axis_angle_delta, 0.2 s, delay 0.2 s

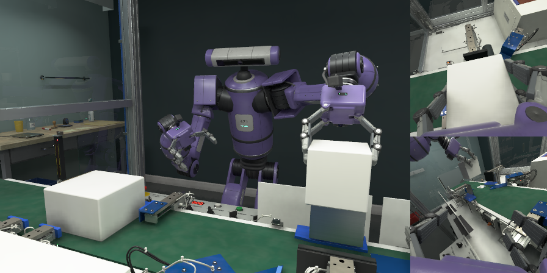R 552 -22 1061, 50 81 -31, 66 -58 -48, 128. L 824 420 1147, 63 -1 -78, -1 -100 0, 115. Camera 1497 409 1299, -90 -39 -17, -40 92 -1

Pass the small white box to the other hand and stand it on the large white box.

right position: 4.8 1.7 3.9; rotation: -0.55 -0.82 -0.16 13.7; gripper: 12.8
left position: -1.8 -7.3 0.4; rotation: 0.04 0.15 -0.99 9.5; gripper: 10.0
